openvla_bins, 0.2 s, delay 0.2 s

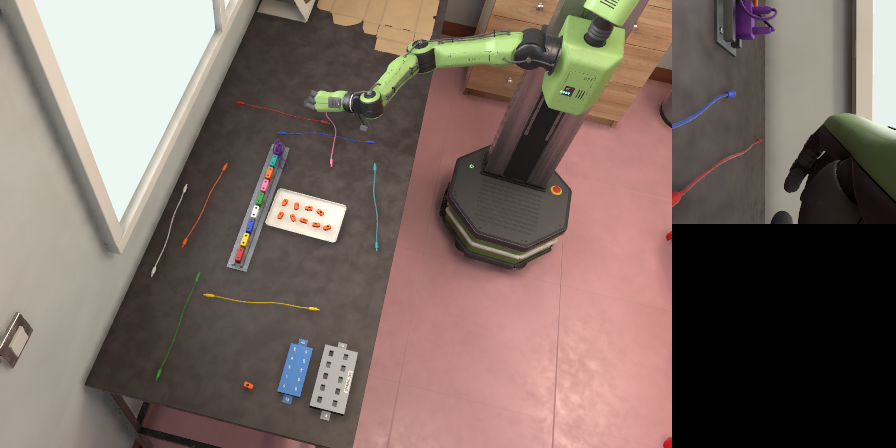R -66 -403 2133, -41 -33 85, -91 12 -39, 10, tips 17 29 106, 18 64 108, 7 43 75, -10 40 66. Base. Camera 1669, 7 -53 -84

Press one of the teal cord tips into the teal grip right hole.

129 129 128 128 128 128 27 128 128 128 128 128 128 128 128 128 128 128 128 128 128 147
